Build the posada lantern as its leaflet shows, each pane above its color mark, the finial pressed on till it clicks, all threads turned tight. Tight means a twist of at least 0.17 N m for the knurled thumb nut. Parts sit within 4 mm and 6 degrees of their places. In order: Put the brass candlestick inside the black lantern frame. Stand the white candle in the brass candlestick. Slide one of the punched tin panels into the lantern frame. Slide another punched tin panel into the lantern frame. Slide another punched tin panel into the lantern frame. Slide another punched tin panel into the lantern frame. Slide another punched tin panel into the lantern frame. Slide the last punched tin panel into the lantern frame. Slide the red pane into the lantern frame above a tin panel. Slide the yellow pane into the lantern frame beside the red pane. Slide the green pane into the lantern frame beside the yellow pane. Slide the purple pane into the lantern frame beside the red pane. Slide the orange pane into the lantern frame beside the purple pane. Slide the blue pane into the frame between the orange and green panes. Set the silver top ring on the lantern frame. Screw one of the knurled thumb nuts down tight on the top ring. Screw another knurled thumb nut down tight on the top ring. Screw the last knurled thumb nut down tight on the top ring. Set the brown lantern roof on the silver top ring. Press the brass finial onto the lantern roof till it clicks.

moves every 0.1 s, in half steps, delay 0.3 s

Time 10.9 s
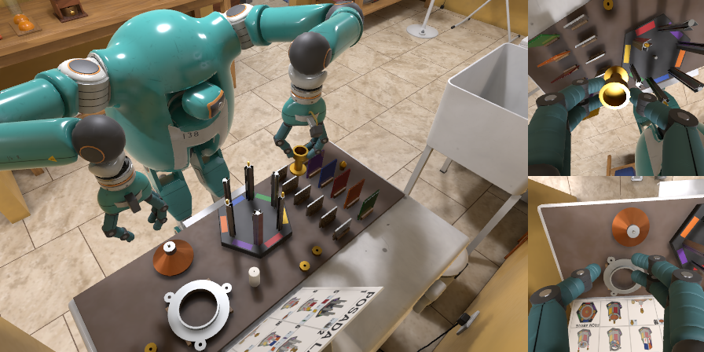C548 R443645344500600500578500563036t500473646i512526647m488526647e369595351 L519632387501600500402501481025t500522645i512480646m488479646e549589451

L459500488
L482500495
hold
hold
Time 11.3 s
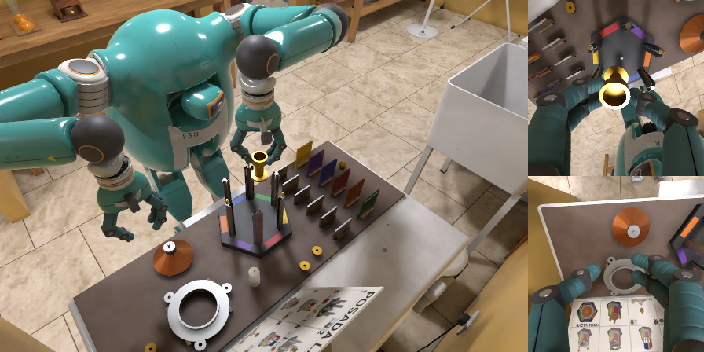C548 R443645344500600500578500563036t500473646i512526647m488526647e369595351 L500631381500600501401500483025t500522645i512480646m488479646e539587442

hold
L500522500
L500546500
L500570500499500498500
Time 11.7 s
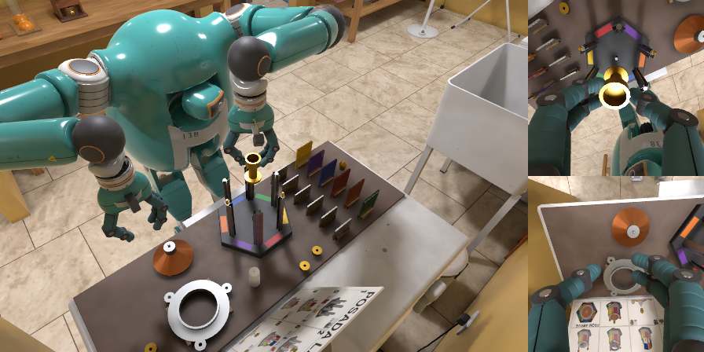C548 R443645344500600500578500563036t500473646i512526647m488526647e369595351 L499631381500600500401500483025t500522645i512480646m488479646e539587442

L500580500
L498586501499500498500
L498586501
L498584501499500498500
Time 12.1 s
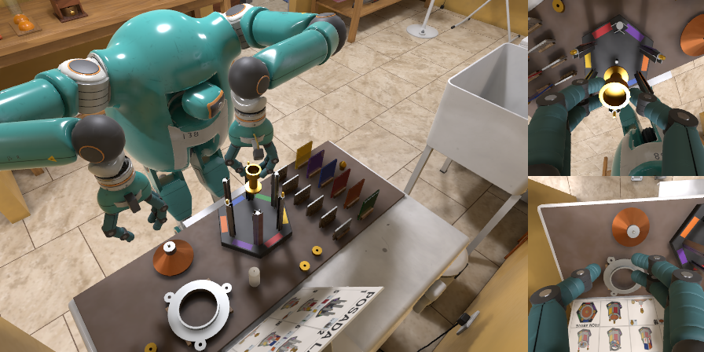C548 R443645344500600500578500563036t500473646i512526647m488526647e369595351 L499645381501600500402501483025t500522645i512480646m488479646e541594441

L498576501t500471486i500525489
L498556501
L500538500
L500526500
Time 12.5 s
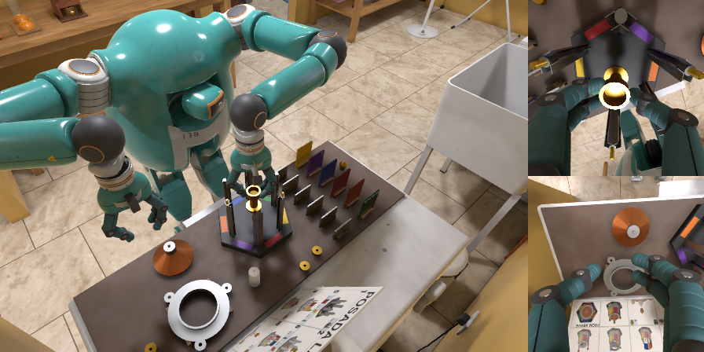C548 R443645344500600500578500563036t500473646i512526647m488526647e369595351 L499663381502600500402502483025t500522645i512480646m488479646e542603440

L500524500
L500524500
L500524500
L500514500499500498500
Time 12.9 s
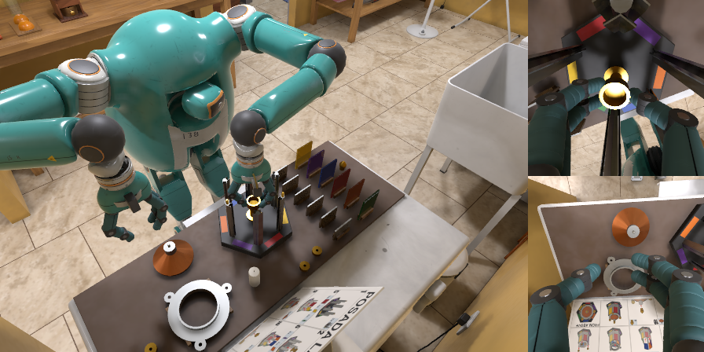C548 R443645344500600500578500563036t500473646i512526647m488526647e369595351 L499670381502600500402502483025t500522645i512480646m488479646e543607440

hold
hold
Lt500477491i500519493m500519493
Lt500492498i500507498m500507498
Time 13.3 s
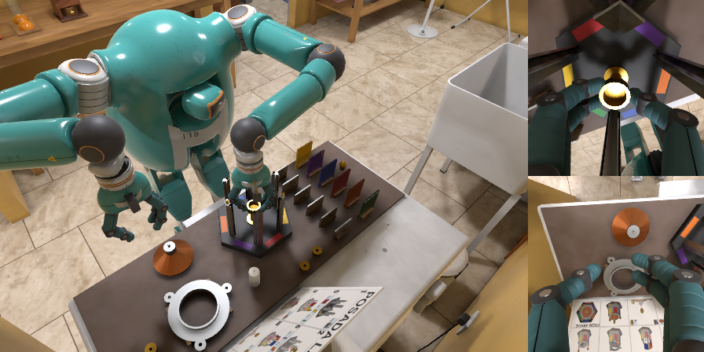C548 R443645344500600500578500563036t500473646i512526647m488526647e369595351 L499673381503600499402503483025t500522645i512480646m488479646e543609439

L500498500t500501500i500499500m500499500
Lt500502500i500498500m500498500
Lt500503500i500497500m500497500
R504500500 L500494500t500503500i500496500m500496500
R523502498 L500474500t500505500i500494500m500495500
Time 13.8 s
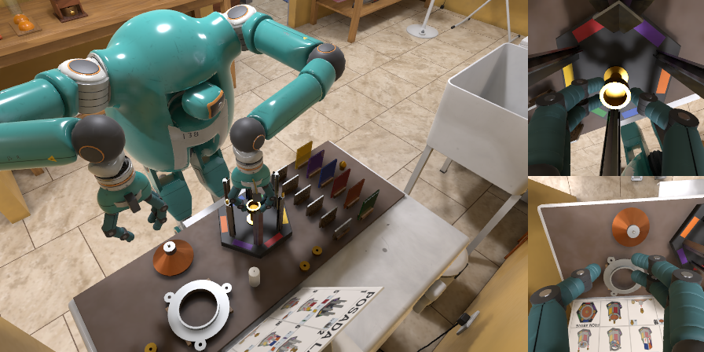C548 R443645344500600500578500563036t500473646i512526647m488526647e369595351 L499673381503600499402503483029t500524645i512478647m488477647e543609439

R549506496 L500448500t500503500
R580516492 L502416499i500497500m500498500
R601526491 L506398504500504500500
R610536492e606522478 L528408527501524502500
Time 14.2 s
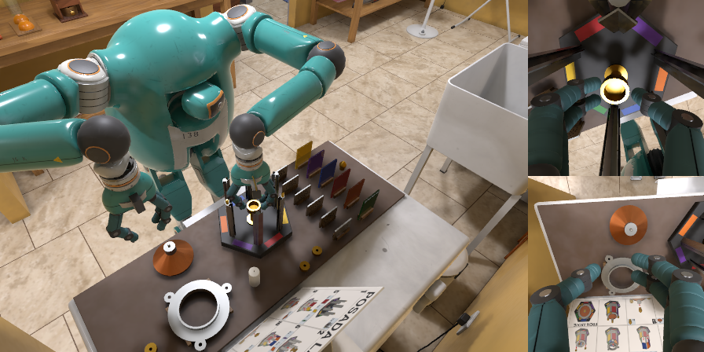C548 R448646344500600500578500563036t500473646i512526647m488526647e374596349 L498667381503600499402503483039t500529645i512473647m488473647e543606440

R612544491e608522486 L554430552503544501500
R612548491 L576458571503558501500
R609554493 L586480579503566503500
R602554493 L590492582503566503500e567502599
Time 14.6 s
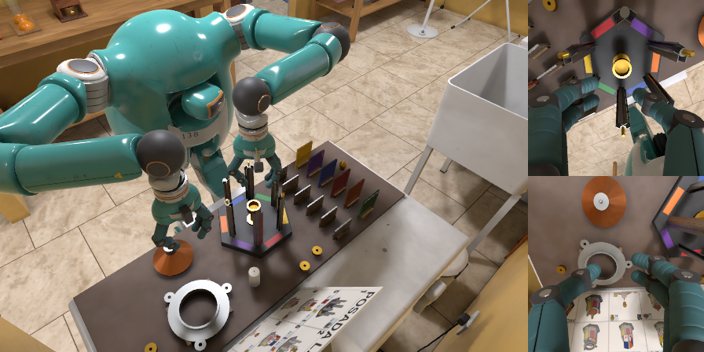C548 R471653342500600500578500563036t500473646i512526647m488526647e397601344 L504648386502600499400502500040t500529645i512472647m488472647e547596446

R595552492 L591496584503564501500
R574542493499500498500 L589498585503560501500
R550528495 L589498585501554502500
R523514498 L585502582501544502500
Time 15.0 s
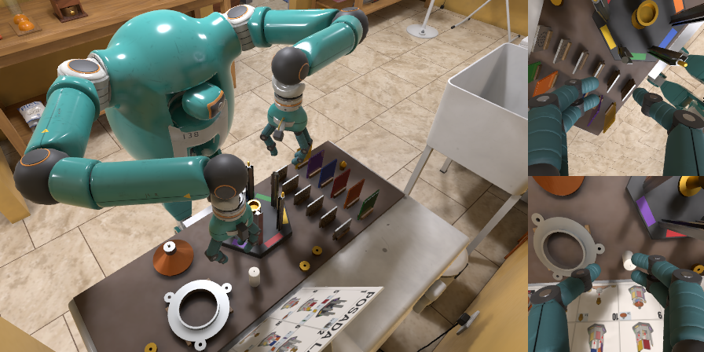C548 R493665340499600500578500563036t500473646i512526647m488526647e419609346 L523646404501600499411501546040t500529645i512472647m488472647e561597467

R506506499 L580502576503536501500
L564500559503522501500
R499500498 L542502540502512499500
L520502520
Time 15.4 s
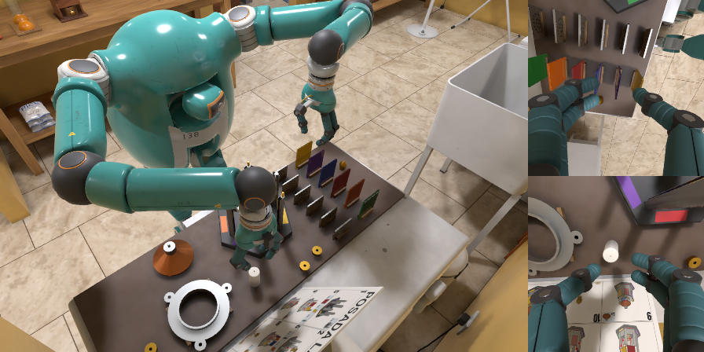C548 R500669340500600500578500563036t500473646i512526647m488526647e426611348 L542646422500600499432500573040t500529645i512472647m488472647e568599491

L507500506
hold
hold
hold
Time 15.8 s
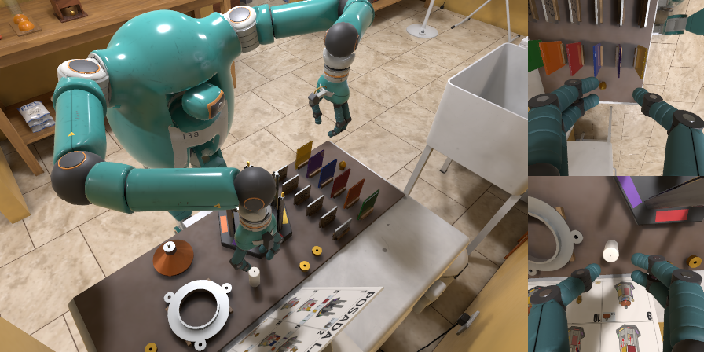C548 R500669340500600500578500563036t500473646i512526647m488526647e426611348 L548646428500600500436500577040t500529645i512472647m488472647e569599498

hold
R494518496
R489536494
R491546495
R497542497
R497540499e501514502
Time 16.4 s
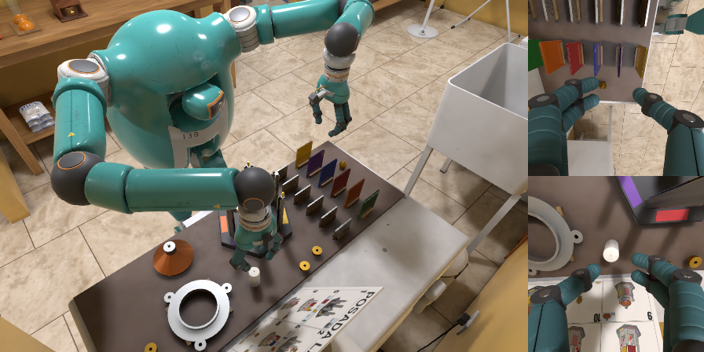C548 R499671339500600500578500563036t500473646i512526647m488526647e425613347 L548646428500600500436500577040t500529645i512472647m488472647e569599498

R500534500e501510502
R500520500
hold
hold
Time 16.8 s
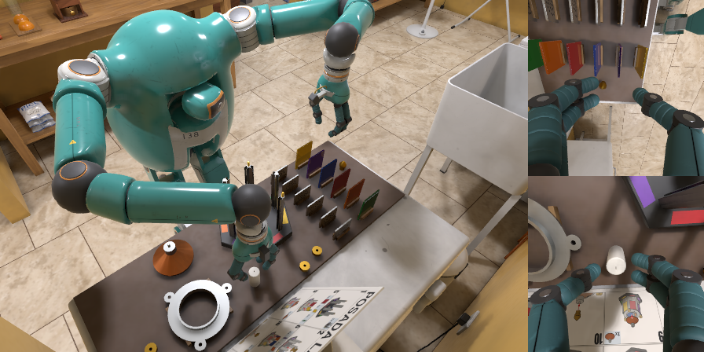C548 R498680339500600500577500563036t500473646i512526647m488526647e424616347 L547646428500600500436500577040t500529645i512472647m488472647e568598498

hold
Rt500504500i500495500m500495500
Rt500505500
Rt500505500i500495500m500495500
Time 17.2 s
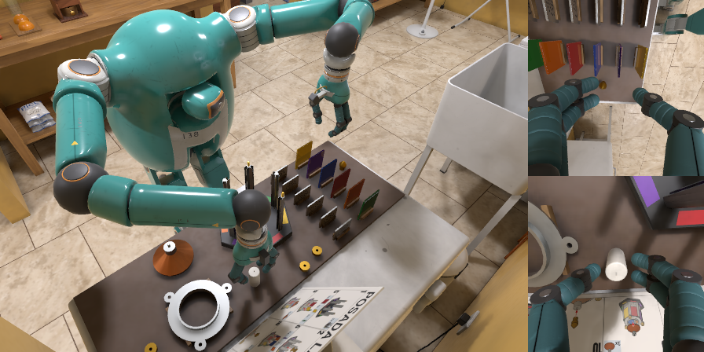C548 R498682339500600500577500563036t500473646i512526647m488526647e424617347 L547646428500600500436500577040t500529645i512472647m488472647e569599498

Rt500505500i500494500m500494500
Rt500505500i500495500m500495500
Rt500505500i500494500m500494500
Rt500505500i500494500m500494500
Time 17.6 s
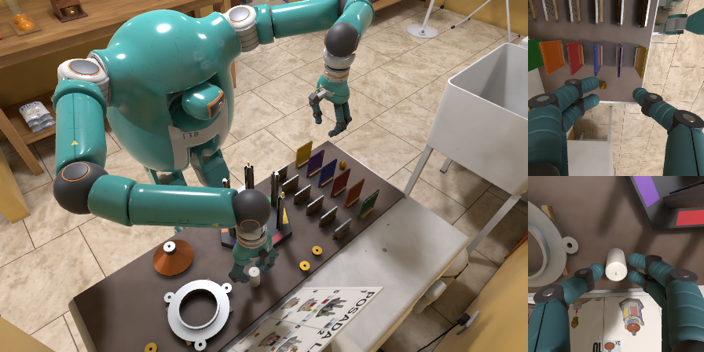C548 R498682339500600500577500563026t500478646i512521647m488521647e424617347 L547646428500600500436500577040t500529645i512472647m488472647e569599498

Rt500500499i500494500m500499500
Rt500507497i500495498m500495498
Rt500519491i500487494m500486494
Rt500529485i500481490m500479490
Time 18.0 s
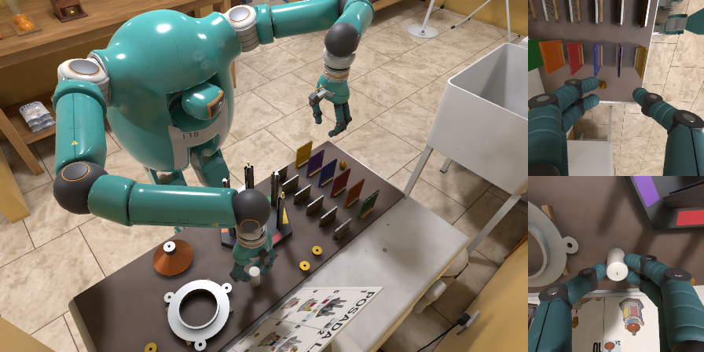C548 R498682339500600500577500563019t500481646i512516647m488517648e424617347 L547646428500600500436500577040t500529645i512472647m488472647e569599498

Rt500523490i500484493m500483493
R500496500
R501478502
R501452502
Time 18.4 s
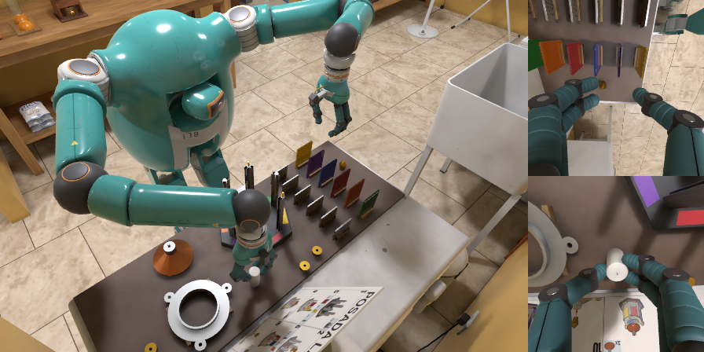C548 R498682339500600500577500563015t500483645i512515646m488516646e424617347 L547646428500600500436500577040t500529645i512472647m488472647e569599498

R501422506
R499400512
R498392525
R498392538e502442505
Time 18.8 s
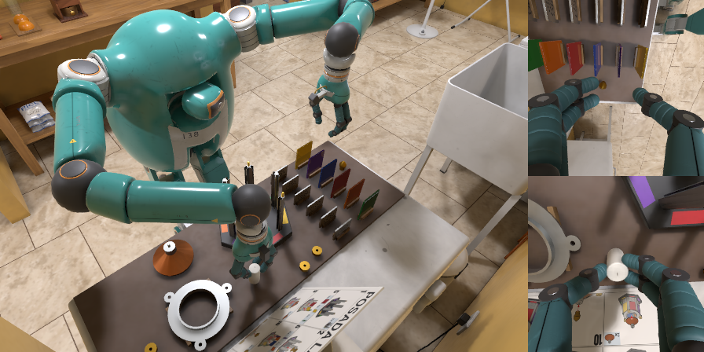C548 R498675339500600500578500563015t500483645i512515646m488516646e424612347 L547646428500600500436500577040t500529645i512472647m488472647e569599498

R499400555e504442509
R497410572t500523489i500483492m500482492
R498428589
R497448600t500524489i500482492m500481492
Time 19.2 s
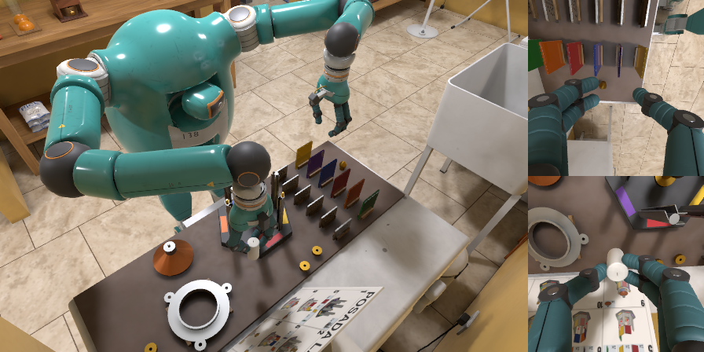C548 R498651345500600499578500563015t500483645i512515646m488516646e424600348 L547646428500600500436500577040t500529645i512472647m488472647e569599498

R497466605t500527487i500480491m500479491
R497482600501500502500t500530484i500478489m500476489
R499492580
R498498554t500529484e515488509
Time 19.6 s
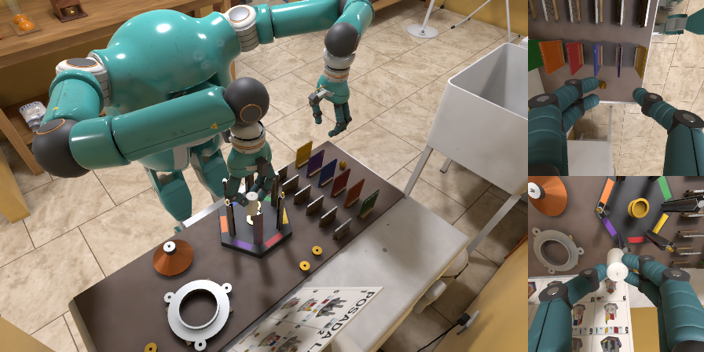C548 R497637365501600499578500563015t500483645i512515646m488516646e427594351 L547646428500600500436500577040t500529645i512472647m488472647e569599498

R499500527
hold
hold
hold
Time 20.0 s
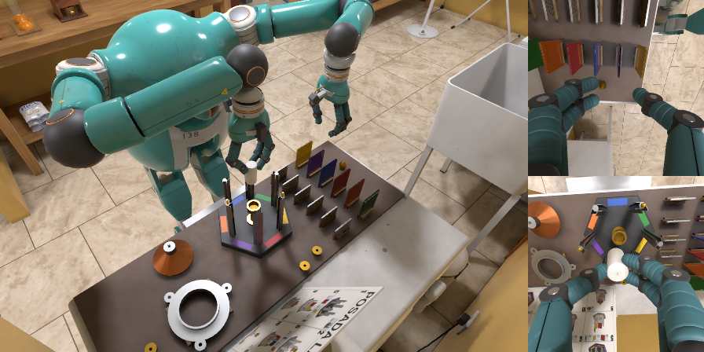C548 R497636380500600499578500563015t500483645i512515646m488516646e430592352 L548646428500600500436500577040t500529645i512472647m488472647e569599498

R500520500502500499500 Lt500496500i500505500m500505500
R502542499 Lt500490500i500506500
R503562497504500498500 Lm500505500
R503572497505500496500 Lt500496500i500506500m500505500
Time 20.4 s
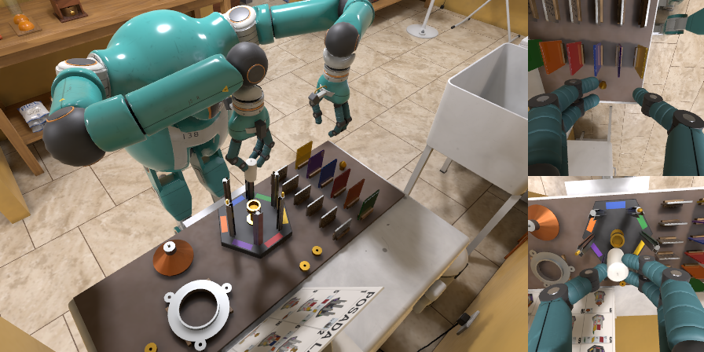C548 R497637381500600500578500563015t500483645i512515646m488516646e430592352 L547646428500600500436500577039t500528645i512472647m488473647e569599498

R501576497 Lt500497500i500506500m500505500
R502570499503500497500 Lt500499500i500501500m500501500
R503554501 Lt500494499i500504499m500504499
R500540500 Lt500499500i500502500m500503500
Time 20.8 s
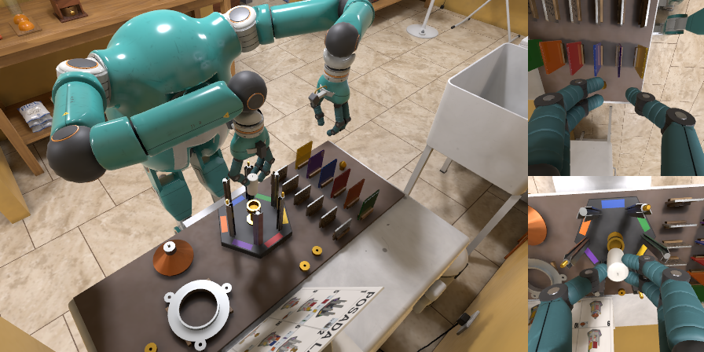C548 R497652380502600503578497563015t500483645i512515646m488516646e428601350 L547646428500600500436500577024t500520645i512480647m488479647e569599498

R500528500 Lt500496499i500505499m500505499
R500522500e497506499 Lt500502500i500501500m500501500
R500520500e497504499 Lt500502501
R500520500
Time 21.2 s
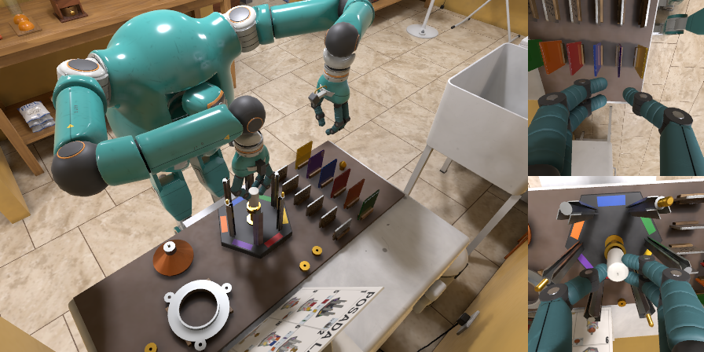C548 R498662380503600504578496563015t500483645i512515646m488516646e428607349 L547646428500600500436500577017t500517645i512483647m488482646e569599498

R500514500
R500504500 Li500499500
hold
hold
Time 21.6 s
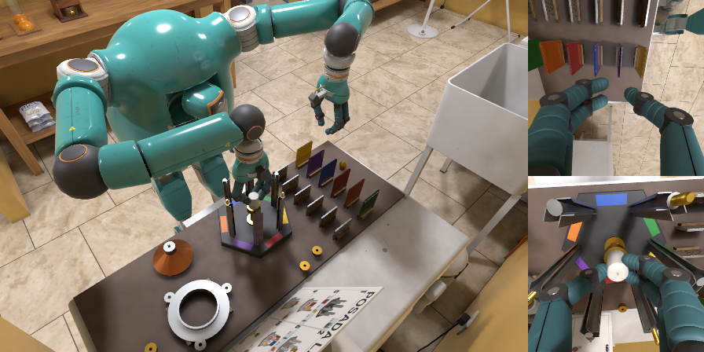C548 R498665380503600504577496563015t500483645i512515646m488516646e428608349 L547646428500600500436500577019t500519646i512483646m488483646e569599498

Rt500515494i500488495m500487495 L504504476
R502498499t500500499i500499500m500499500 L507508448e498502457
Rt500499500i500501500m500501500 L512522420498500501500
Rt500498500i500503500m500503500 L516534400497500497500
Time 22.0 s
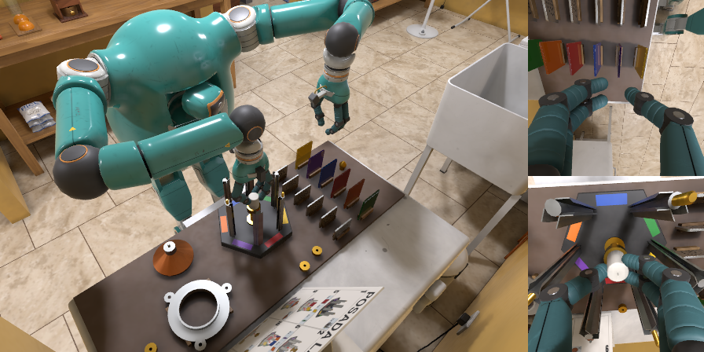C548 R498665380503600504577496563015t500483645i512515646m488516646e428608349 L548646426500600500436500577019t500519646i512483646m488483646e569599496

Rt500497500i500504500m500504500 L516548394497500497500
R500494500t500495500i500507500m500506500 L515554392494500496500
R498474501t500494500i500506500 L516562394494500496500
R497450497t500497501 L516564399494500496500
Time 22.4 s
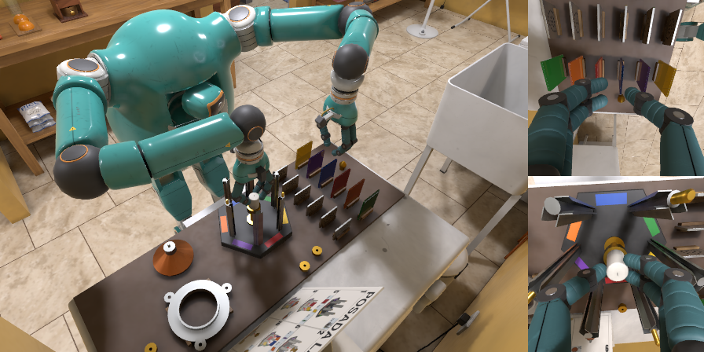C548 R498665380503600504578496563021t500480645i512518646m488519647e428608349 L551653406501600499436501577019t500519646i512482646m488483646e567603479

R491426484 L515566401494500496500
R482418464 L513562408
R465448432 L510548430497500497500
R453486405499498503500e435492483 L506534451
